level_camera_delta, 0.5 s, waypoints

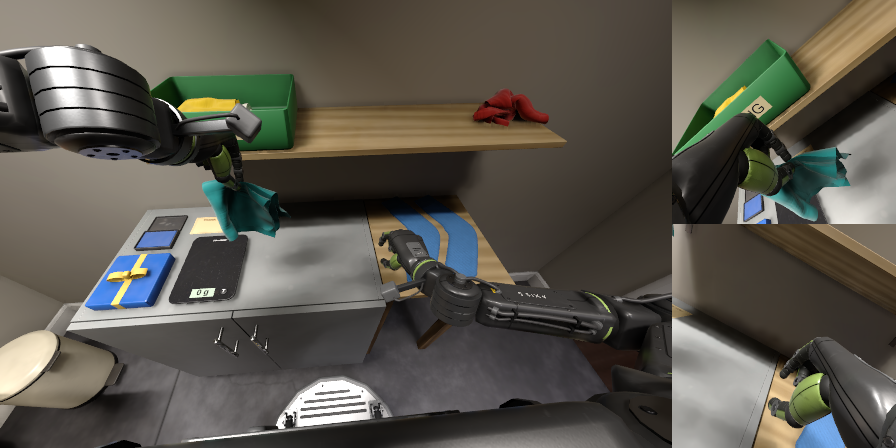R 120 470 326, -26 86 43, -7 -46 88, 17, tips 15 24 124, 15 69 125, 6 43 74, -10 40 66, -21 39 60. L -177 247 323, -1 99 16, 3 17 -99, 0, tips 15 -40 122, 17 -55 123, 7 -45 63, -10 -43 56, -22 -42 51. Base. Camera 1380, 0 74 67, 100 0 0

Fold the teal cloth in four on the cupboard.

R500501500t500500500i500500500m500500499r500500499l500500500 L526570498498513499500t501495498i501505498m500500500r500500500l501501501 B500500500
